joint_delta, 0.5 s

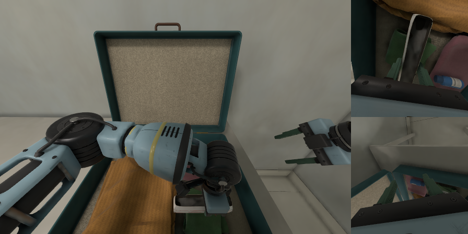R joints 132 87 -93 125 -87 66 -60, 465 -363 217, 47 28 -84, -86 -8 -51, 69. L joints 118 -2 -96 100 -90 84 13, 357 -97 90, 0 0 -100, 100 0 0, 41. Torso joints 398. Base. Head 0 34. Camera 205 0 521, 83 0 -56, 0 -100 0

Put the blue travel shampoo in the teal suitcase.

L490499489497489492500497 B500500500
